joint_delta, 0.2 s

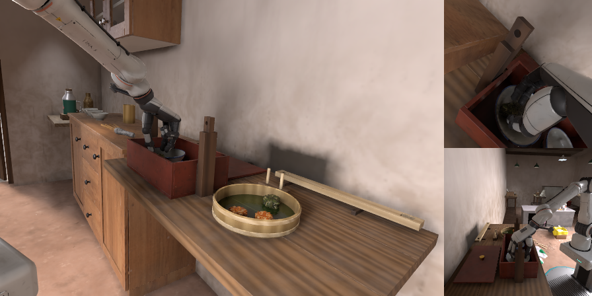R joints -7 10 108 -27 31 22, 675 63 83, 1 0 -100, 99 -14 1, 35, tips 21 38 177, 34 94 178, 9 94 178, -14 57 94, -30 55 85. Torso joints 368. Base. Camera -16 -585 307, 85 47 -22, 50 -86 8

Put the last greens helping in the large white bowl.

R541486473602526323501t500500500i500500500m500500500r500500500l501500500 B500500500
